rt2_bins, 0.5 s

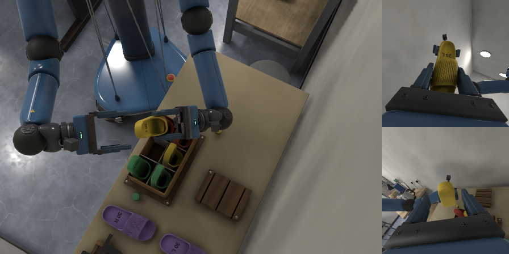R 678 -43 447, 1 97 -26, 92 -11 -38, 76. L 658 43 372, 11 -86 51, -92 11 38, 57. Base. Camera 1005 60 1367, -31 7 -95, 21 98 0

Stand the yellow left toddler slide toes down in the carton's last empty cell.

0 130 165 118 129 132 129 88 128 128 128 128 128 128 108 128 128 128
